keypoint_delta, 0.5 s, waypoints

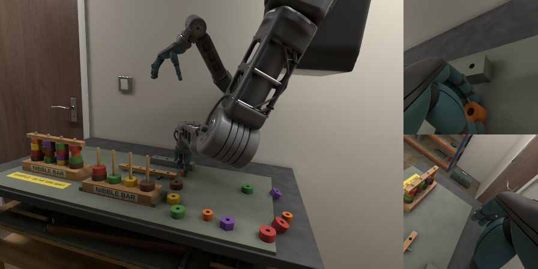R -143 -3 954, 0 100 0, -96 0 26, 96, tips 15 -12 123, 21 106 124, 4 106 125, -13 107 122. L -46 369 877, 0 100 0, 25 0 -97, 26, tips 15 -25 124, 24 -65 126, 6 -65 125, -10 -40 66. Base. Camera 400, 2 23 97, 100 -7 0

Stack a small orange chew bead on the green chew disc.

L482460487496500517505500483t501483496i499509498m500505498r500500495 B500500500
